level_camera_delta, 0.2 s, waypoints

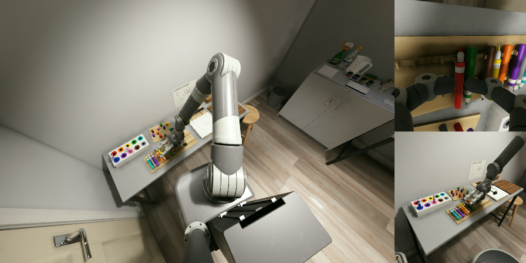R -181 898 416, -31 92 -25, -72 -40 -57, 12, tips 0 -19 158, 30 124 157, 0 17 160, -30 122 160. Base. Camera 1703, 0 85 53, 100 0 0

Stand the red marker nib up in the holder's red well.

R495515496500500500501t500500500i500500501m500500500r500504496 B500500500
